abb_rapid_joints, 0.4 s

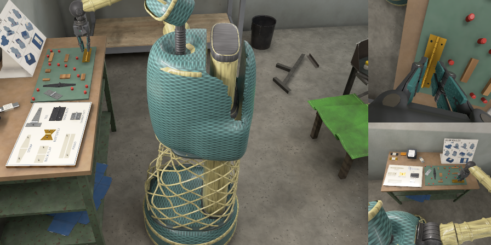R joints 148 71 28 109 -77 -80 -71, 630 -523 75, 0 1 -100, 99 15 0, 20. Torso joints 500. Base. Camera -41 1354 1208, 4 -74 -67, -100 -5 0
MoveAbsJ [148.2,71.5,27.5,109.3,-76.6,-79.6,-71.1], vmax, fine, tool0;
g_MoveTo 20.5;
Set_torso [499.8];
Set_base [0.0,0.0,0.0];

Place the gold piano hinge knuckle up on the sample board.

MoveAbsJ [147.1,72.1,28.4,109.3,-77.6,-79.6,-71.0], vmax, fine, tool0;
